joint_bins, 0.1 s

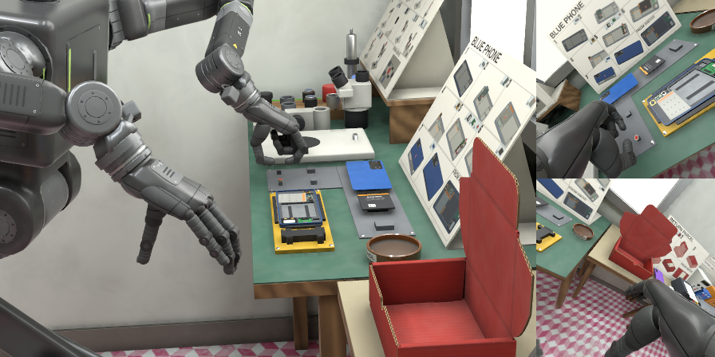R joints 40 110 -43 134 -112 42 -133, 375 -391 868, 0 0 -100, 100 0 0, 96, tips 15 -12 123, 21 106 124, 4 106 125, -13 107 122, -28 104 102. L joints 106 49 -119 137 40 -80 109, 411 177 789, 0 0 -100, -98 -18 0, 8, tips 18 -31 106, 18 -63 108, 6 -43 74, -10 -40 66, -21 -39 60. Torso joints 193. Base. Camera 649 -1332 1329, -16 92 -35, 99 15 -5

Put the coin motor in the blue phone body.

128 128 128 128 128 128 128 255 128 128 128 128 128 128 128 128 128 128 128 128 128 128 128 126 127 127 127 126 128 129 21 128 128 128 128 128 128 128 128 128 128 128 128 128 128 128 128 128 128 128
